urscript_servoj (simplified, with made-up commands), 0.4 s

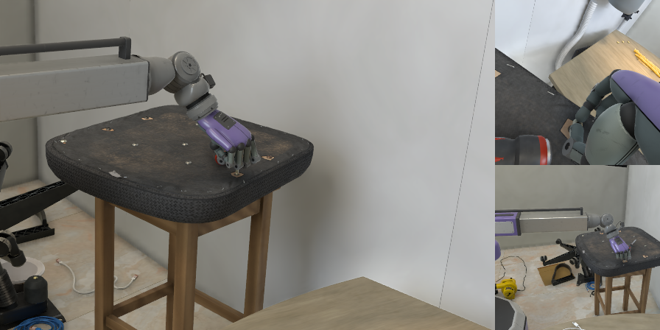R joints -61 88 317 -34 -68 83, 554 734 210, 4 19 -98, 98 -18 1, 0, tips 18 38 103, 19 57 103, 7 33 79, -8 30 72, -17 32 64. Torso joints 431. Camera 964 -712 783, -24 90 -35, 96 28 7
servoj([-1.0682, 1.5372, 0.317, -0.6008, -1.1910, 1.4429])
rq_move(255)
set_thumb([0.018, 0.038, 0.103])
set_index([0.019, 0.057, 0.103])
set_middle([0.007, 0.033, 0.079])
set_ring([-0.008, 0.030, 0.072])
set_little([-0.017, 0.032, 0.064])
set_torso([0.431])

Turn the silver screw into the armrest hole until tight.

servoj([-1.0582, 1.5380, 0.312, -0.5654, -1.1529, 1.3266])
set_thumb([0.018, 0.037, 0.103])
set_index([0.019, 0.058, 0.103])
set_ring([-0.009, 0.030, 0.072])
set_little([-0.017, 0.032, 0.066])
